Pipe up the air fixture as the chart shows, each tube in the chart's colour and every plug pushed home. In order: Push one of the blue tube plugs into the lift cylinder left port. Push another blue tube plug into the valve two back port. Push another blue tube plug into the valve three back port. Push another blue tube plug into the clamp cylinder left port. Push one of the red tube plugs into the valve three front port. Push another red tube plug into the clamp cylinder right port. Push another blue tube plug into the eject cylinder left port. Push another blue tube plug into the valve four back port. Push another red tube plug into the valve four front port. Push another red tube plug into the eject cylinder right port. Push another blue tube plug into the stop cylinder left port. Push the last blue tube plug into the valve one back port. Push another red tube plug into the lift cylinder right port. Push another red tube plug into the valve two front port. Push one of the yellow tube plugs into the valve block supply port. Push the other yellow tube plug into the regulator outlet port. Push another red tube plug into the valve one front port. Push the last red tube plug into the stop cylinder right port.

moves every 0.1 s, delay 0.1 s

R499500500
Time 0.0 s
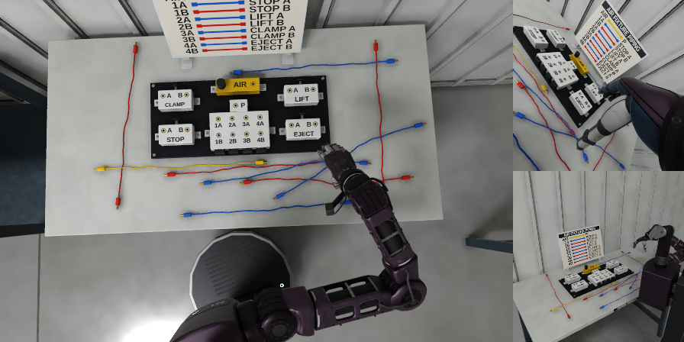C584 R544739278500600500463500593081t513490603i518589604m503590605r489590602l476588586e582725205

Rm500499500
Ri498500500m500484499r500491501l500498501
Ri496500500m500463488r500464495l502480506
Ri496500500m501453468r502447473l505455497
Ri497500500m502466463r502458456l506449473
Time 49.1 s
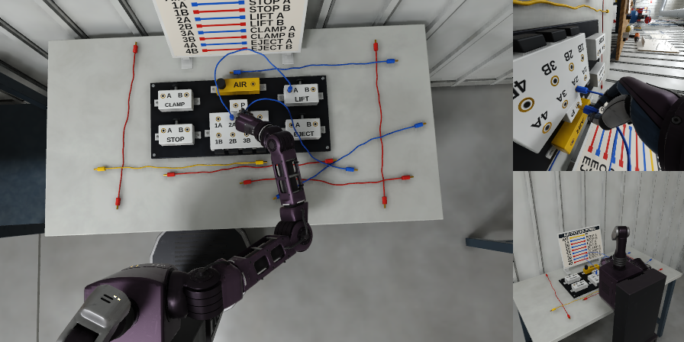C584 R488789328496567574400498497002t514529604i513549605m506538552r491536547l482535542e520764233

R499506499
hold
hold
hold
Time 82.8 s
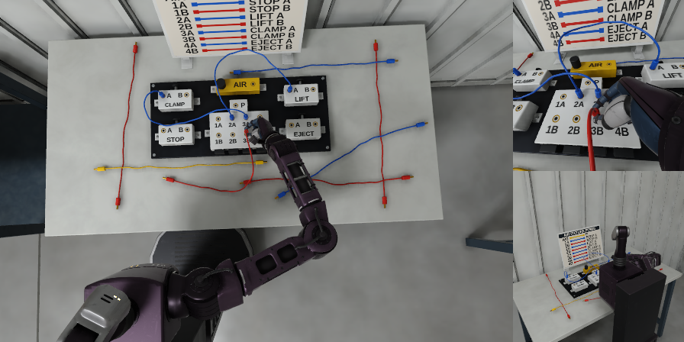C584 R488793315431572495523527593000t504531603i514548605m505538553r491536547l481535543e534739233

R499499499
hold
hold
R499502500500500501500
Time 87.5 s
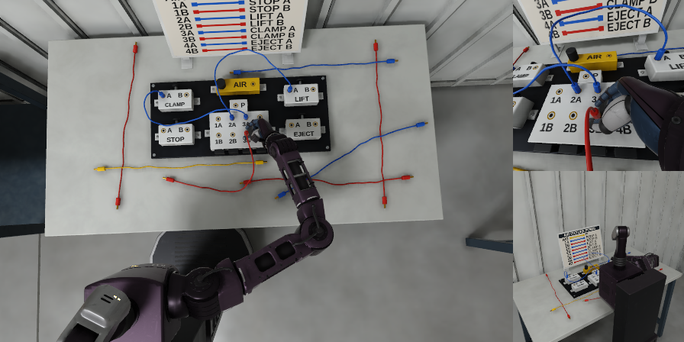C584 R488798315430571494522529593014t512521604i513558605m505537562r491534555l482532550e532742234

hold
Rr500499501
hold
R499500499
hold
R499500498
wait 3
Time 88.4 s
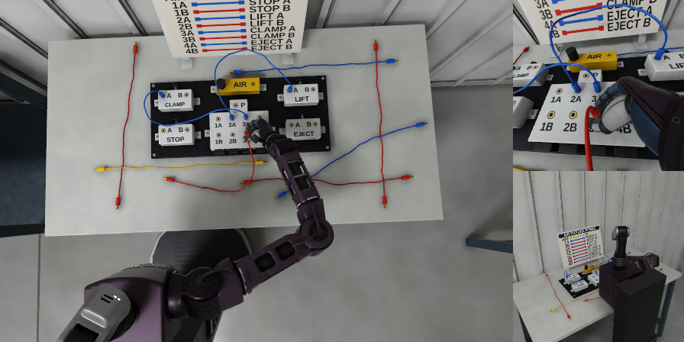C584 R488798315430571494522529593014t513521604i513558605m505537562r491534556l482532550e532742234

R504491500
R510480501
R513467501
R513459501
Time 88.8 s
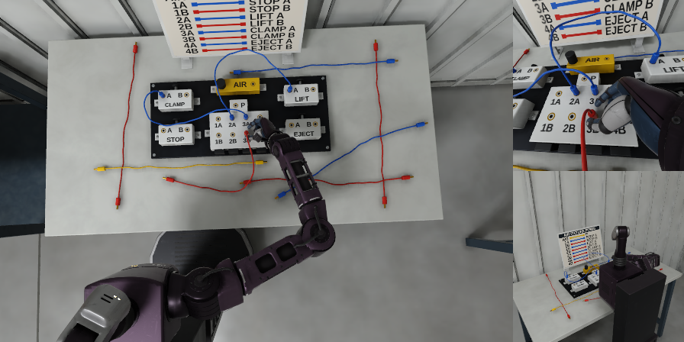C584 R492792315430571494522529593014t513521604i513558605m505537562r491534556l482532550e534739232

R511450500
R509445500
R506453500e505482496
R504466500e503487498
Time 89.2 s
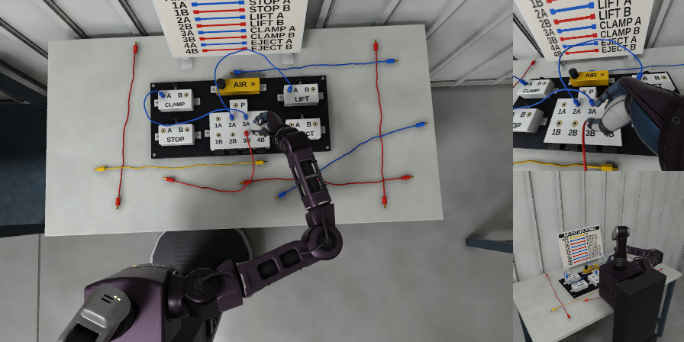C584 R496773315430571495522529593014t513521604i513558605m505537562r491534556l482532550e536732230

R501482500e502491498
Re501496499
hold
hold
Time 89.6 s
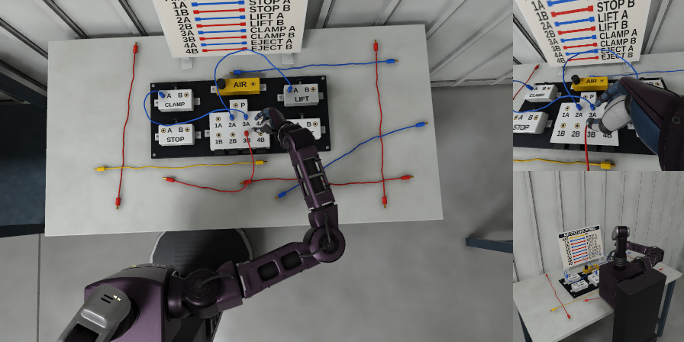C584 R496769316430571494522529593014t513521604i513558605m505537562r491534556l482532550e537729230

hold
R499498500
R499493500e500494499
R499485500e500486499
R499477499e500479499
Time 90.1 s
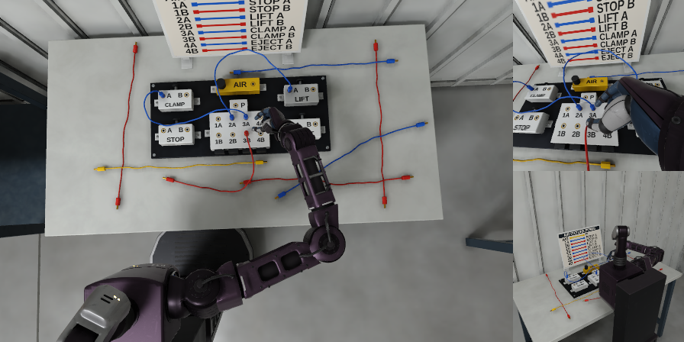C584 R497766316430571494522529593014t513521604i513558605m505537562r491534556l482532550e537727230

R499471499e500475499
R499469499e500473498
R499470499e500473499
R499473499e500474499
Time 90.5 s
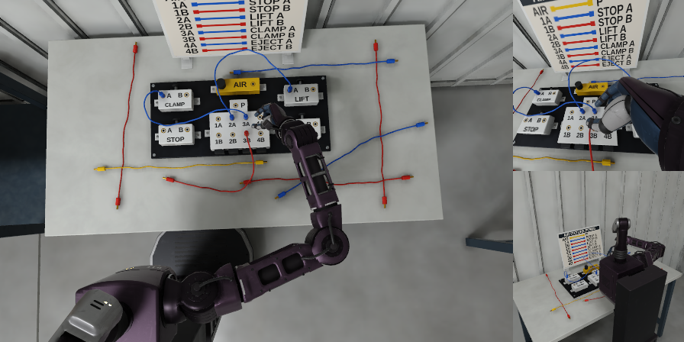C584 R497755316430571494522529593014t513521604i513558605m505537562r491534556l482532550e537717230

R499474500e500474500
R498475500e500475500
R498475500e500476500
R498476499e500476499
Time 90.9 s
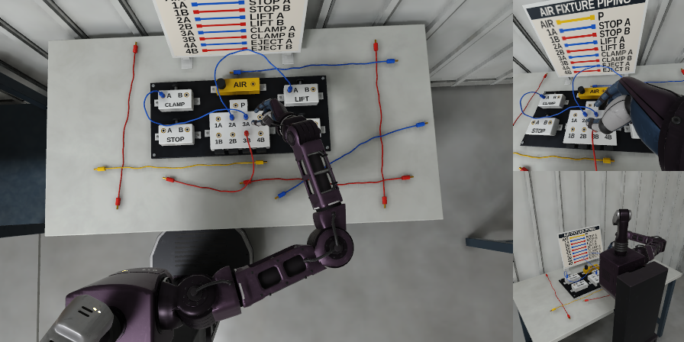C584 R496746316430571494522529593014t513521604i513558605m505537562r491534556l482532550e537708230

R499480499e500477499
R499487499e500482499
hold
hold
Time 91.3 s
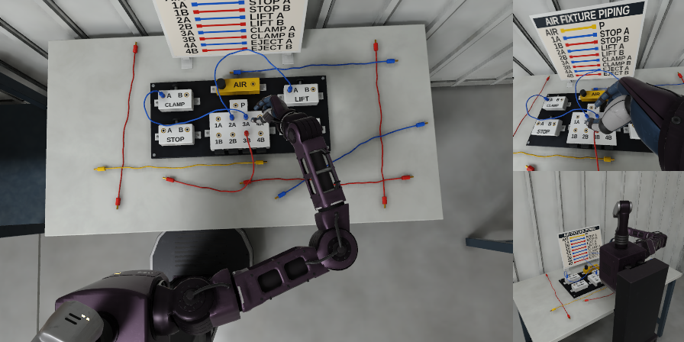C584 R496740315430571494522529593014t513521604i513558605m505537562r491534556l482532550e537701230

R499499500
hold
hold
R492504495501500500500
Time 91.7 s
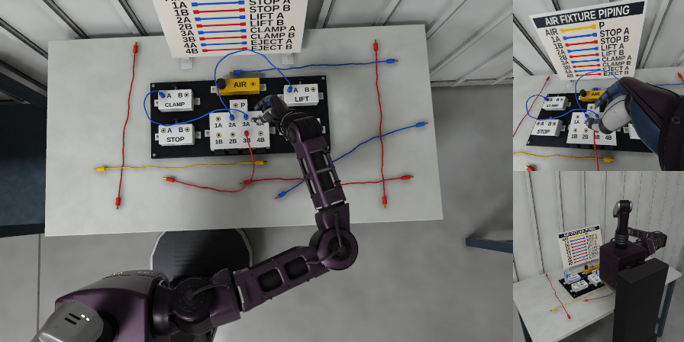C584 R497740316430571494522529593014t513521604i513558605m505537562r491534556l482532550e537701230

R484511490502501499500
R474521482503501498500
R465527477505501498500
R458532473505500498500
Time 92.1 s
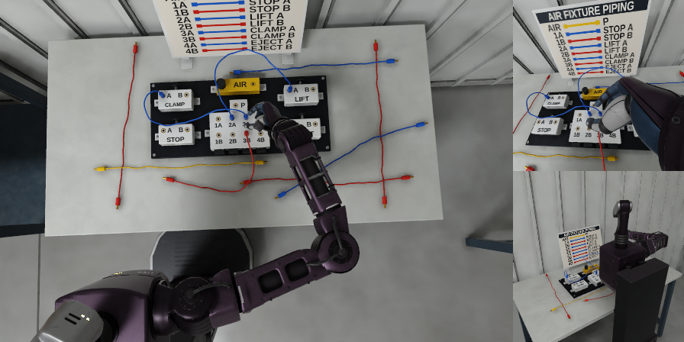C584 R488747310431573498524525594014t513521604i513558605m505537562r491534556l482532550e538702227

R455534471506500499500
R453536470506501499500
R453537470506501499500
R454537470506501498500
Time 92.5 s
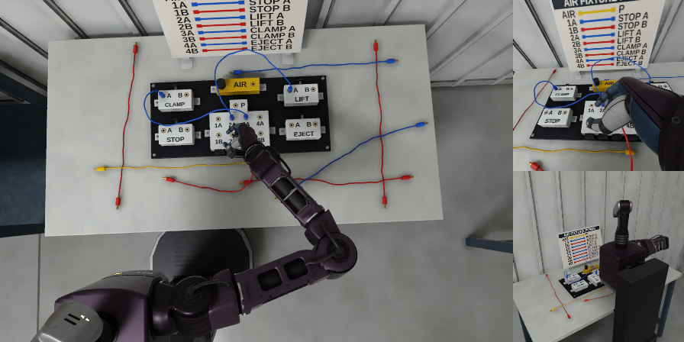C584 R471761300433574504525518595014t513521604i513558605m505537562r491534556l482532550e537707226

R455537471506501498500
R455537472506501498500
R455537472506501498500
R455537472506501498500
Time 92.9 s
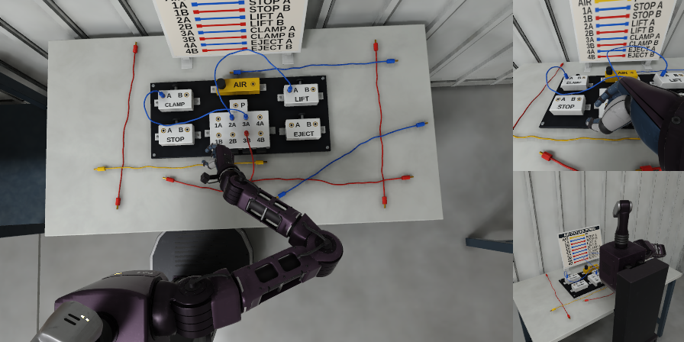C584 R455775289435575510526510596014t513521604i513558605m505537562r491534556l482532550e531724225

R456538472506501498500e472549490
R457540473506501498500
R459542475506501498500
R464544480
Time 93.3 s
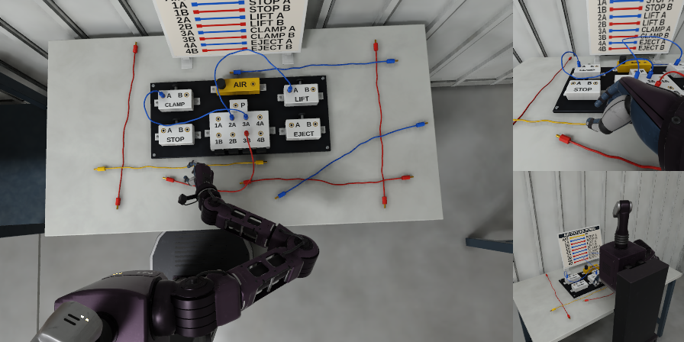C584 R439790279436575517527502596014t513521604i513558605m505537562r491534556l482532550e519743220

R471544486502500499500
R482537494501500499500
R490527498e485512496
R496514501
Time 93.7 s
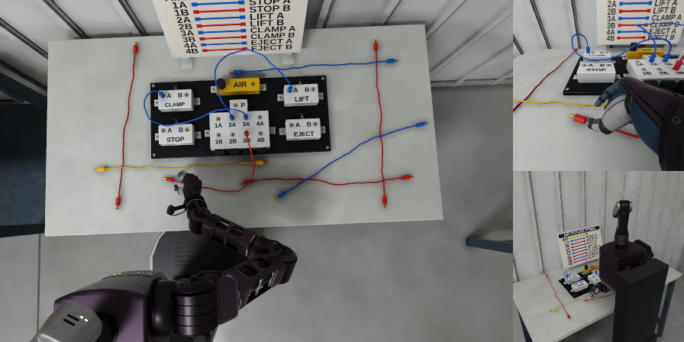C584 R430805276437576518528500596014t513521604i513558605m505537562r491534556l482532550e509753215

R498506501
hold
hold
hold
R494503501500500501500
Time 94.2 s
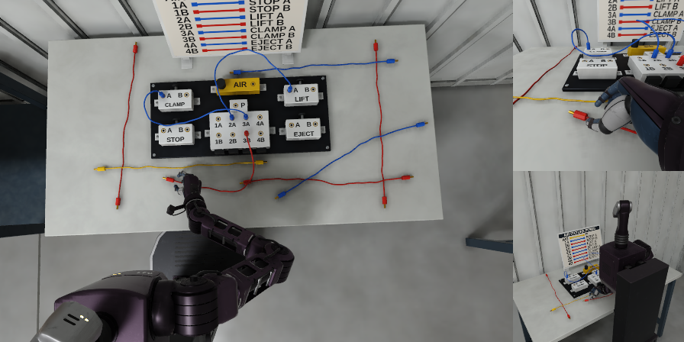C584 R430806276437576518528500596014t513521604i513558605m505537562r491534556l482532550e508753216

R489507502501500503500
R485511503501500503500
R486512503501500503500
R490511502
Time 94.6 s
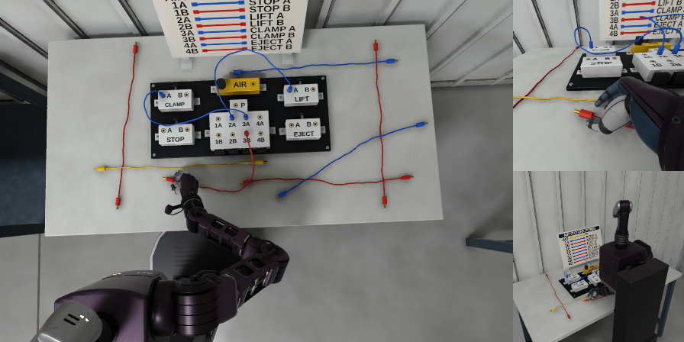C584 R426810277435573519528500596014t513521604i513558605m505537562r491534556l482532550e503756215

R494510501
hold
R498503500
hold
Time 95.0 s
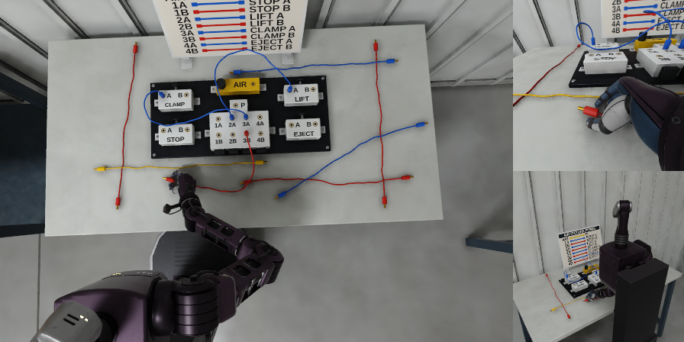C584 R424812277434573519528500596014t513521604i513558605m505537562r491534556l482532550e501758214

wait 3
Rt499504500i499496500
hold
Ri500496500
Rt500503500i501495500
Rt500503500i501495500
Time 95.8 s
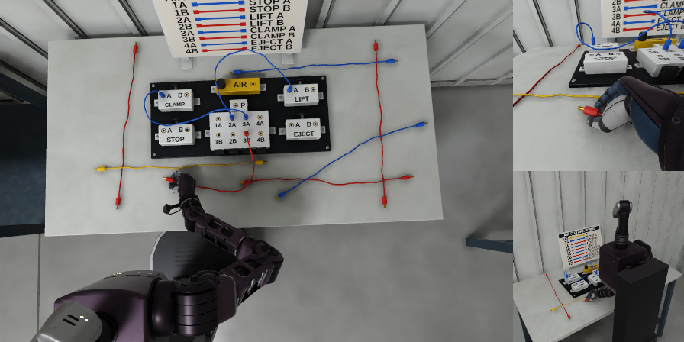C584 R424812277434573519528500596008t513524604i513554605m505537562r491534556l482532550e501758214

Rt499503500i500495500
Rt499504500i500495500
Rt499502499i500496499
Rt500510497i502489496m500500499r500500498l501501499
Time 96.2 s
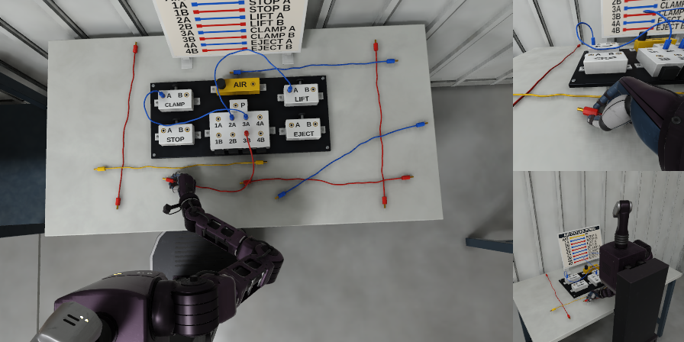C584 R424812277434573519528500596005t513526605i513550606m505537562r491534556l482532550e501758214

Rt501516495i503483494m500500497l501500498
Rt500513497i502488496r500500497l501500498
Rt500511497i501490496m500500497l501500498
Rt500509498i501491497m500500497r500500498l501500498
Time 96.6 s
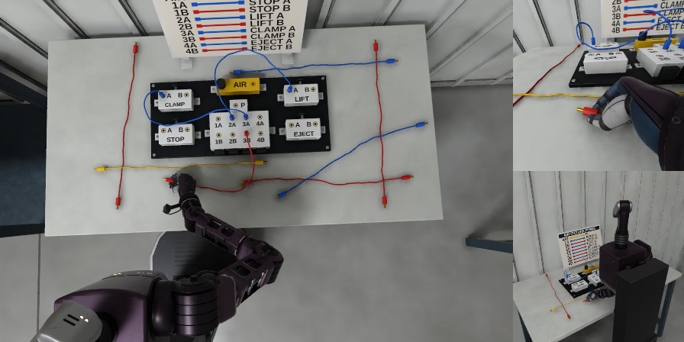C584 R424812277434573519528500596003t513527605i513548606m505537559r491533553l482533548e501758214

Rt500511497i502490496r500500498l500500498
Rt500513496i502488495m500500497r500500498l500500498
Rt500514496i502486495r500500498l500500498
R499495502t501521492i504480491m500500498r500500498l500501498
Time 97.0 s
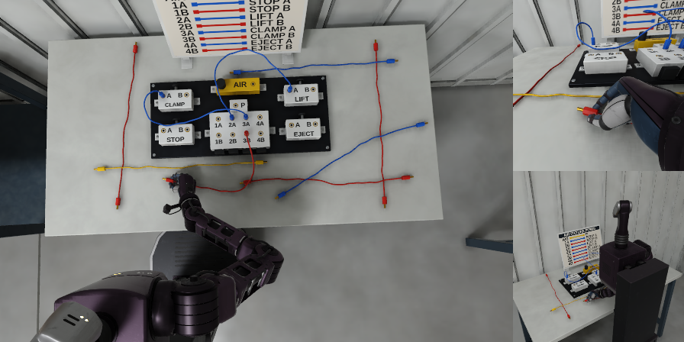C584 R424812277434573519528500596003t514527605i513548605m505537556r492533551l482533545e501758214

R500486505t502525489i505476488m500500498r500501498
R500475508500499499500t502522491i504479490
R501467510501498497500t501514495i503485494m500501498r500501499l500501499e513488519
R500459513503495490500t501511497i502488496r500501499e514484529
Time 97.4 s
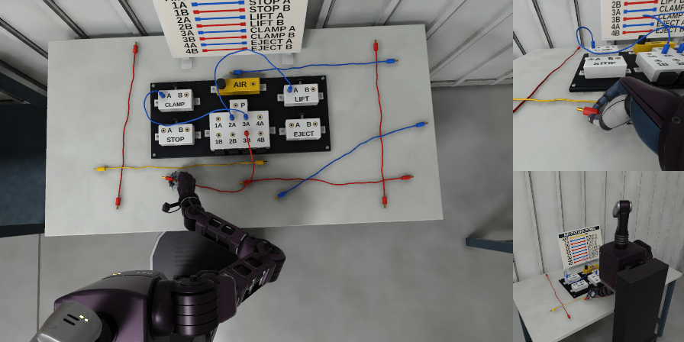C584 R425806279434573519527500596002t513528604i514548605m506537554r492534549l482534544e504755218

R500450517506490481500t501514495i502485494e512480540
R499446522508486473500t502517494i502483493r500501499e506476548
R500445528509483469500t502520493i503481491e500473554
R501449536509483467500t503522492i504478490r500501499e495470556
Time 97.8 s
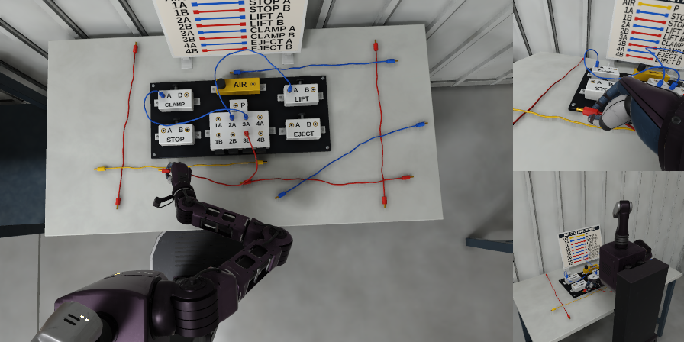C584 R426788286453586518513487598003t513527604i514548606m506538553r492535547l482535543e507747235

R503454543509483467500t503524490i504476488e491467555
R503460547509483468500t503525489e488464551
R504463550509483468500t502518493i503482492
R504470552509483468500t502511497i502488496l500501499
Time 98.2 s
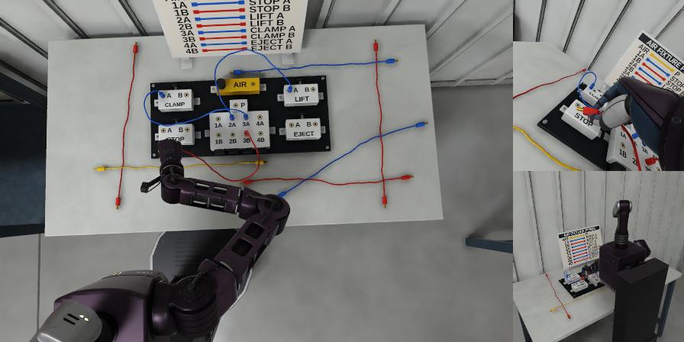C584 R428772302488597522482476595003t513528604i514548605m506538553r492536547l482535543e503734254

R505477554509483468500t502512496i501487495
R505487556509483468500t503515495i500484493
R506494558509483468500t503518494i502481492e480473526
R507502558510483468500t502520492i502479490e477477523
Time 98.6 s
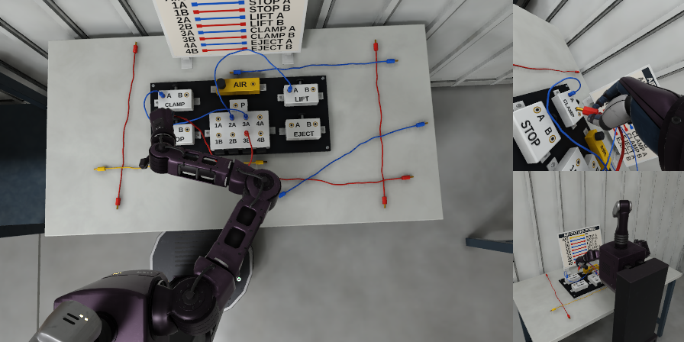C584 R432764324522591534452480585003t514527604i516548606m506538553r492536547l481536542e496723266

R507509558510483469500t503523491i502477489l500500501e473482520
R506518549509485472500t503525489i502475487
R504527535507489479500t504525489i504476487
R502535519504493487500
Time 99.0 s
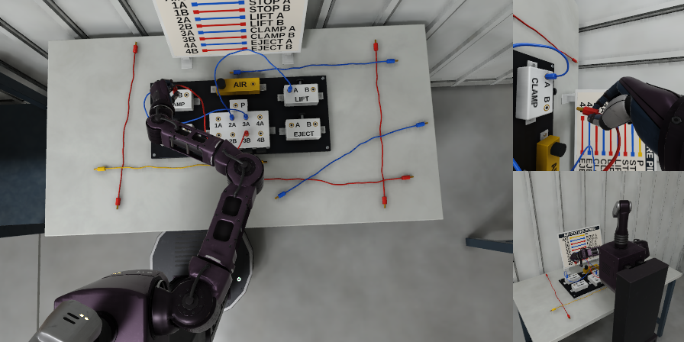C584 R436768345546573550431494572003t514528604i514548605m506538553r492536547l481536543e486718272

R500538507502496494500
R499538500
R499536498
R499531498t500522491i504479490
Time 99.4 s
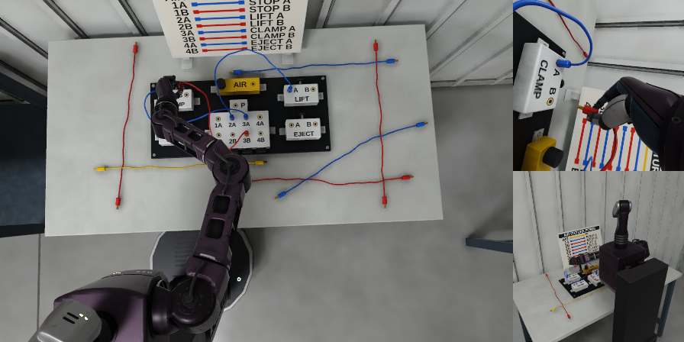C584 R436781349550568554427498568003t516528604i513548605m506538553r492536547l481536543e480726270

R499527498t499514495i503486495
R499519498t498512496i502489496l501500499
hold
Rt500511497i501487495
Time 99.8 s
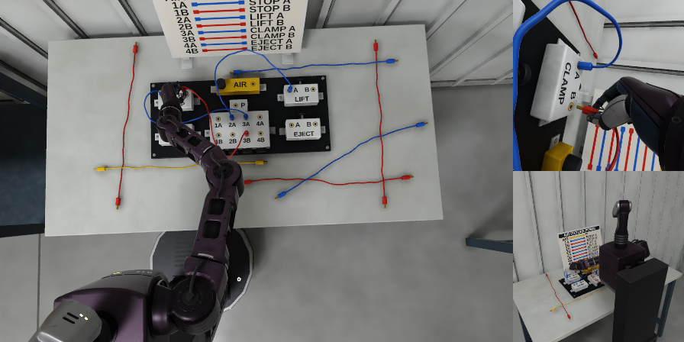C584 R436791349549568554427498568003t514528604i514549606m506538553r492536547l482536543e476730269

R499500499
hold
hold
hold
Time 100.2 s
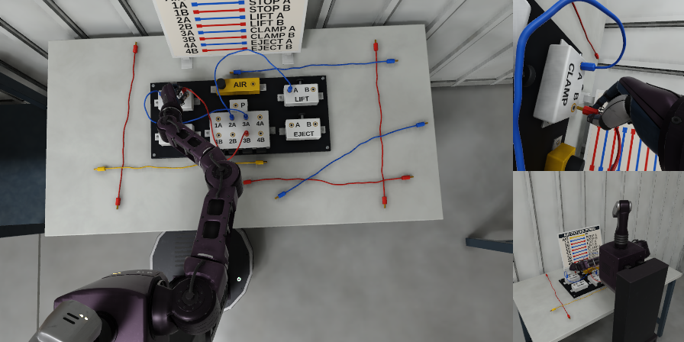C584 R436791349549568554427498568004t514527605i514548606m506538553r492536547l482536542e476730269

R498500497503500497500
R498501497506500494500
R498503497505500494500
R499504498
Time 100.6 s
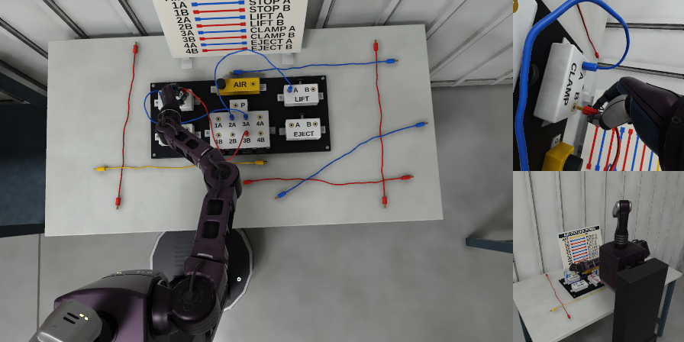C584 R436792348553562558427499568004t514527605i514548606m506538553r492536547l482536542e475732268

R499505498
R499505499e496500501
R499503499
hold
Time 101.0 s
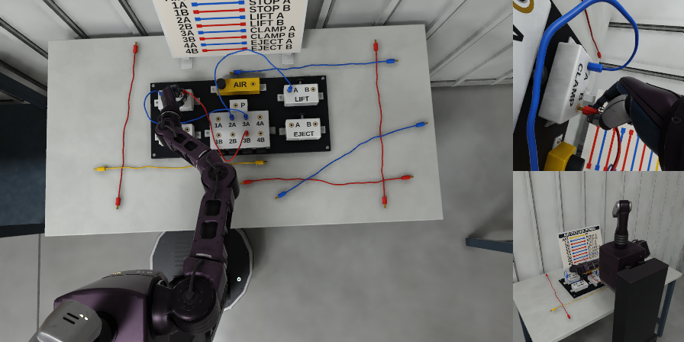C584 R436793348553562558427499568004t514527605i514548606m506538553r492536547l482536542e473732268

hold
hold
R500502499
R500504499
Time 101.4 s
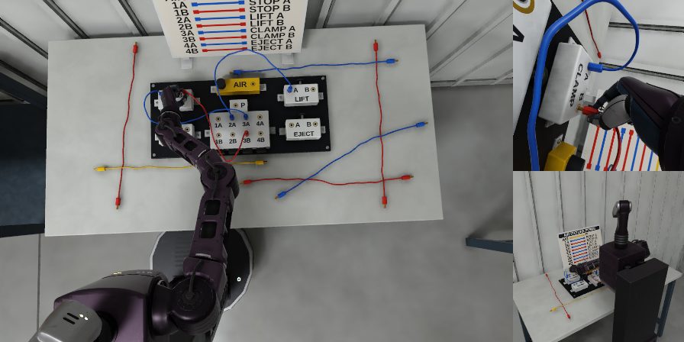C584 R436794348553562558427499568004t514527605i514548606m506538553r492536547l482536542e473732268

R499505499
R499505499t502515495i502485494l500500501
R499505499t502517494i502483493
R499506499t503520493i503481492
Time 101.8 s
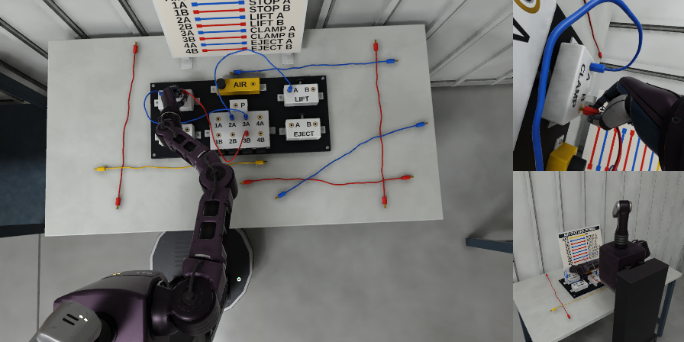C584 R436795348553562558427499568003t513527605i513548605m506538553r492536547l482536543e472733267

R499505500t503522491i504479490
R500505499t504524490i505476489
R500506499t505525489i505475487
R501507499
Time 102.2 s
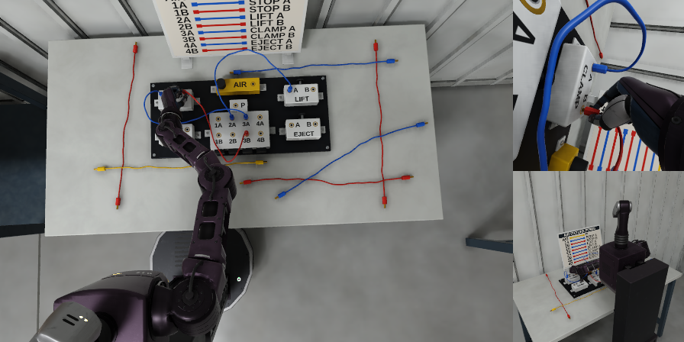C584 R436796348553561558427499568002t512528604i513549606m506538553r492536547l482536543e471733267

R501509499
R501510498
R501511498
R501512499
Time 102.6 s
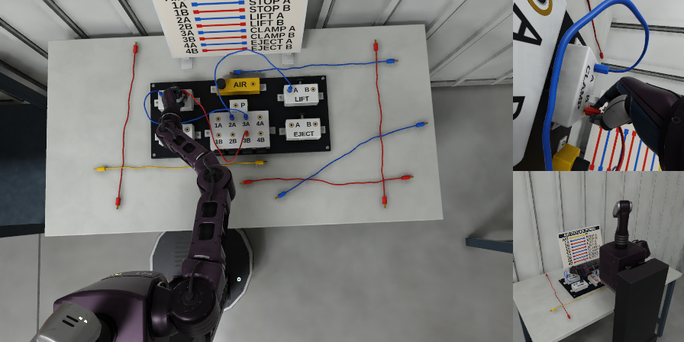C584 R436797348553561559427498568002t510529604i513549606m506538553r492536547l482536543e471734267

R501512499t508523490i505475488
R501511499
R501506499
hold
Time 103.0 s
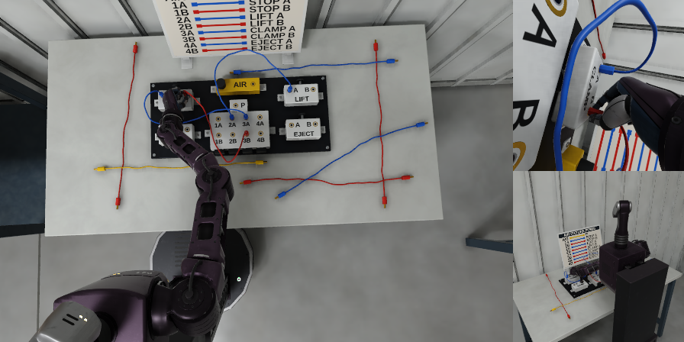C584 R436799348553561558427499568002t511529604i513549606m506538553r492536547l482536543e470735266

hold
R500502500
R500500500
R500498500t508523490
R499498500t506518493i504481492
